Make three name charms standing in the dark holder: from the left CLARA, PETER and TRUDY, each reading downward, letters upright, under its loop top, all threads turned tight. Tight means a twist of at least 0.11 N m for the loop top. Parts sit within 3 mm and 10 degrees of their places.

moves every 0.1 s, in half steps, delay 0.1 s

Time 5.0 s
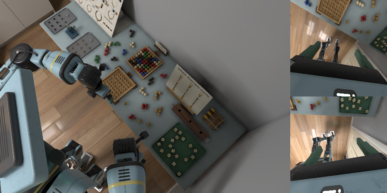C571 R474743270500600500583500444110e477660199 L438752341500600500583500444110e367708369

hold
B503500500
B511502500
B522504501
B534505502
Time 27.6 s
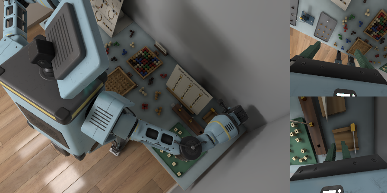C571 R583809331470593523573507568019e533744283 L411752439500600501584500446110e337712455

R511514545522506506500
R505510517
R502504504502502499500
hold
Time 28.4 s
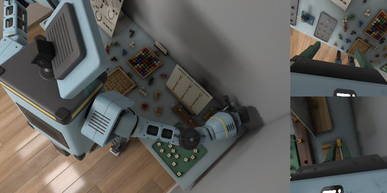C571 R585811340467587538575500566019e533748289 L411752439500600500584500446110e337712455

R505516496500498500500
R508532492
R505538496
R501532497
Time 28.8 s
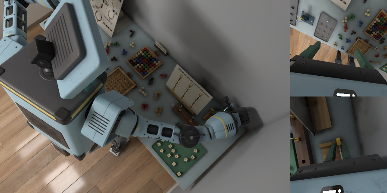C571 R586815339467586538575500566019e533749294 L411752439500600500584500446110e337712455

R499520498
hold
hold
R500500500500500500481
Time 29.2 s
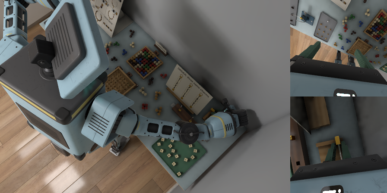C571 R586819339467587538575500566019e533750295 L411752439500600500584500446110e337712455

R500500500
hold
hold
hold
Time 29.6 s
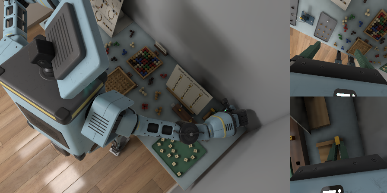C571 R586819339467587538575500566011e533750295 L411752439500600500584500446110e337712455

hold
R501474502
R504446498497500497500
R515426474482500488500
R529420450464498478500
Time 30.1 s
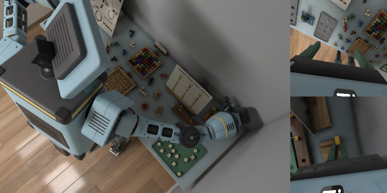C571 R587809337471590532575501566011e534746288 L411752439500600500584500446110e337712455

R546438434454496463500
R558464429450492450500
R564476431452486440500
R565476435455480437500
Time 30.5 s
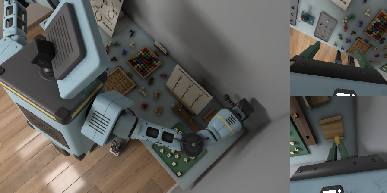C571 R599799321505600496571499570011e534735277 L411752439500600500584500446110e337712455

R565474439457478436500
R564472442457478436500
R557472445459474437500
R546474451462468438500
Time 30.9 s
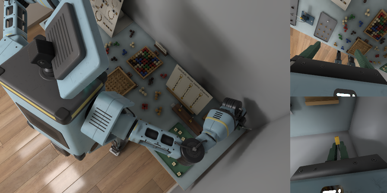C571 R612794308553579471556493583011e533727270 L411752439500600500584500446110e337712455

R525476463466458441500
R501482478471450447500
R470492496479440461500
R443504509484434474500
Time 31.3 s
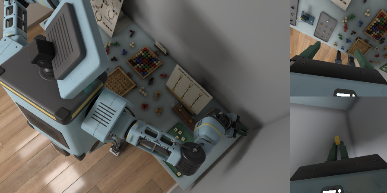C571 R612791302587546484519497598011e531714264 L411752439500600500584500446110e337712455

R419514520489430485500
R404522529493430494500e490452491
R390528528496430502500e490464491
R384532524496432506500
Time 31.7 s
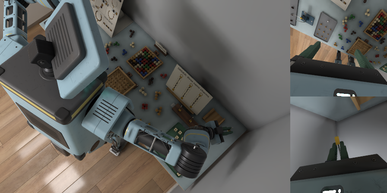C571 R591795307587540529467503594011e529702262 L411752439500600500584500446110e337712454

R385542515496442511500
R393548505497456514500
R419548500499472513500
R454542498500484509500
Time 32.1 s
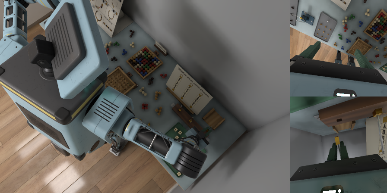C571 R568805309568549555437499578011e528702262 L411752439500600500584500446110e337712455

R480528500
R496512500501498502500
hold
hold
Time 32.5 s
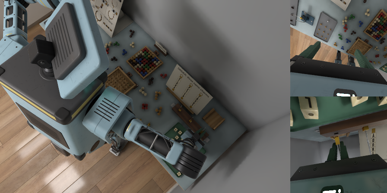C571 R565809309565550558435498576011e529705262 L411752439500600500584500446110e337712454

hold
R502510504
R502520504
R501520502
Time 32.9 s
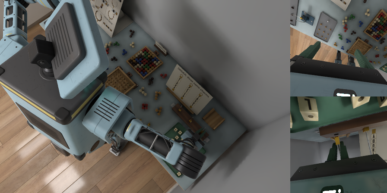C571 R565811310565550558435498576011e529707262 L411752439500600500584500446110e337712454

R500516500
R500518500
R501520502
R501512502
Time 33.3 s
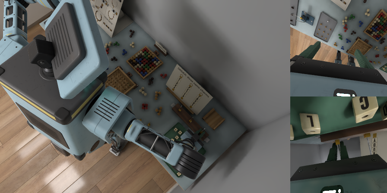C571 R565815310565550558435498576011e529711261 L411752439500600500584500446110e337712455

R500504500501500502500
R500504500501500502500
hold
R501506502500500500511
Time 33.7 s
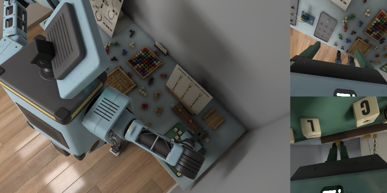C571 R565815310565549558435497576011e529712261 L411752439500600500584500446110e337712454

hold
hold
hold
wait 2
R491486489
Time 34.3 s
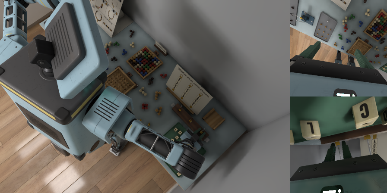C571 R565815310565549558435497576021e529712261 L411752439500600500584500446110e337712454

R477468477
R465448469
R461438467
R475444478
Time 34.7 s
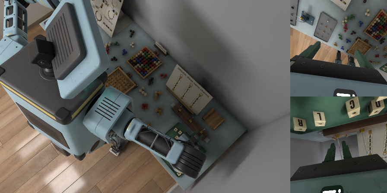C571 R558805303565549557435497576022e528701262 L411752439500600500584500446110e337712454

R490458491
R497478499
R500492500
hold
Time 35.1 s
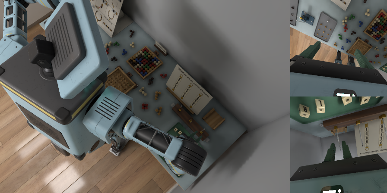C571 R557799302565549558435497576022e528695264 L411752439500600500584500446110e337712455

hold
B500500499
B497502491
B492506477
B486510460
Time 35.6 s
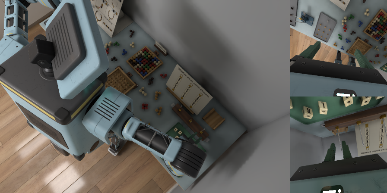C571 R555799297567549555437497578022e524695259 L414752438500600500583500444110e340712456

B482513447
B479515438
B478516433
B478516433
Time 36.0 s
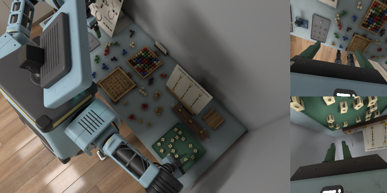C571 R535799265576549542453497588022e498695234 L422752430500600500571500429110e353712461

B479515438
B482513447
B487510459
B492506475
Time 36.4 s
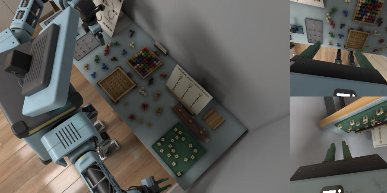C571 R512799241582549529468497595022e471695216 L428752422500600500558500419110e366712464

B497502490
hold
hold
hold
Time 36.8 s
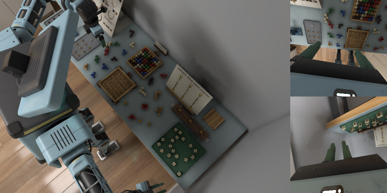C571 R510799239582549528470497595022e468695214 L429752421500600500557500418110e367712464

hold
hold
hold
R503502501501502502500
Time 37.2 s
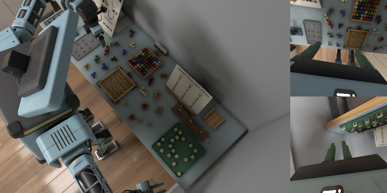C571 R510799239583549528470497595022e468695214 L429752421500600500557500418110e367712464

R507504512508518508500
R513508525515534515500
R517512534519546524500
R519514538523554527500
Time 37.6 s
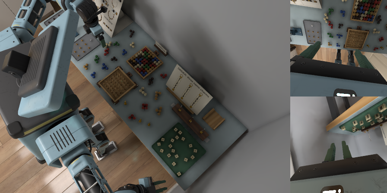C571 R513801243581557514493485599022e468695214 L429752421500600500557500418110e367712464

R518514540525558528500
R517516543525558528500e517516508
R515516544524556529500e527516517
R512516543524556529500e523524512
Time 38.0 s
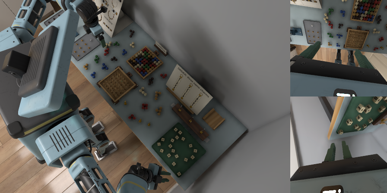C571 R517804253569573494539471587022e471699216 L429752421500600500557500418110e367712464

R513514545525558528500
R512516547526560530500
R513516551529564531500
R512518554530568535500
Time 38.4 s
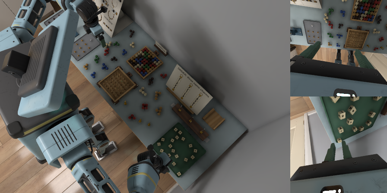C571 R520807263545588484579469553022e472713214 L429752421500600500557500418110e367712464

R512518558530568535500
R512518562531570537500
R510518563530568535500e510610544
R509518557526558530500e513580545
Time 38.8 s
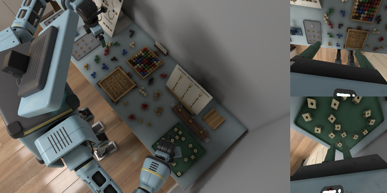C571 R523811277512599492599488500022e473740220 L429752421500600500557500418110e367712464

R509520540518542521500
R503518523509524511500
hold
hold
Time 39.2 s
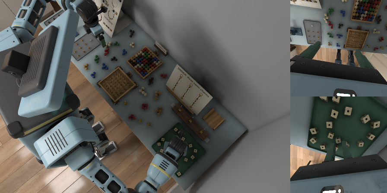C571 R525813283500600500598500479022e474748225 L429752421500600500557500418110e367712464

R502500499500500500500
hold
R500502500
hold
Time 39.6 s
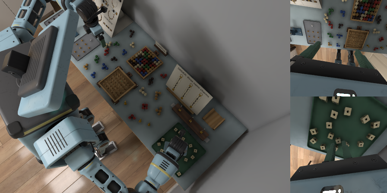C571 R525814283500600500598500479022e474748225 L429752421500600500557500418110e367712464

hold
hold
R502512504500498500500
R501526508500496500500
R501530506
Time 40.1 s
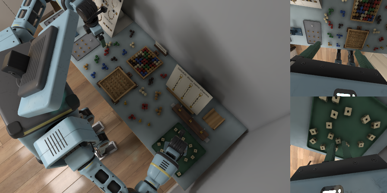C571 R525816284500600500598500480022e474750226 L429752421500600500557500418110e367712464

R501524502
R500512500
hold
hold
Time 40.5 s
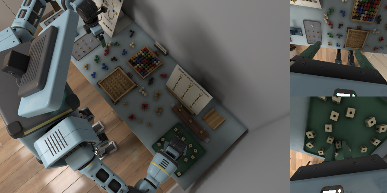C571 R525820284500600500598500481022e474751227 L429752421500600500557500418110e367712464

R500500500500500500478
hold
hold
hold
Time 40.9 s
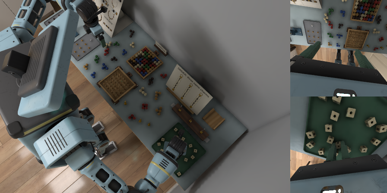C571 R525820284500600500598500481015e474751227 L429752421500600500557500418110e367712464

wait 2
R501476502
R501452508500502500500
R506434530500510500500
R509428555500520500500
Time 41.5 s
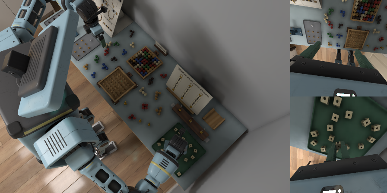C571 R526810287500600500597500477015e476749227 L429752421500600500557500418110e367712464

R512436578500528500500
R517448593501534502500
R517450599501536502500
R518450601500538500500e545500589
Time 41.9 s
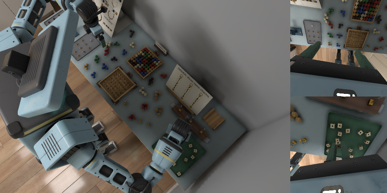C571 R530796309500600500587501451015e484756244 L429752421500600500557500418110e367712464

R518450601499538498500e553470582
R517452599500536500500e548462581
R517464595500528500500e537470584
R519472590502520499500e527474582
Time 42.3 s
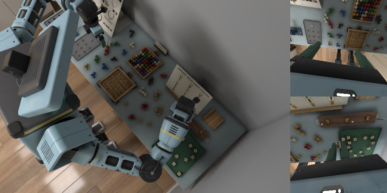C571 R534787328500600499574500433015e494749263 L429752421500600500557500418110e367712464

R515488570502512499500e515486565
R509498546
R505502522
hold
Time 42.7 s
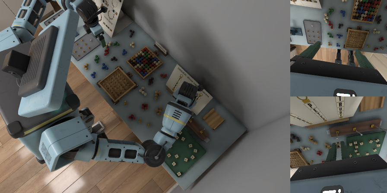C571 R536785339500600500570500429015e497747273 L429752421500600500557500418110e367712464

R500500500
hold
hold
R502512506
R504524509500498500500
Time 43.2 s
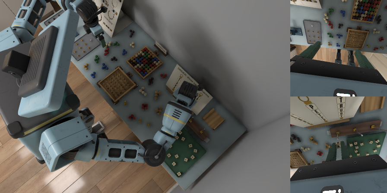C571 R536785339500600500570500429015e497747274 L429752421500600500557500418110e367712464

R502528506
R500526500
R500542500501500497500
R500558500
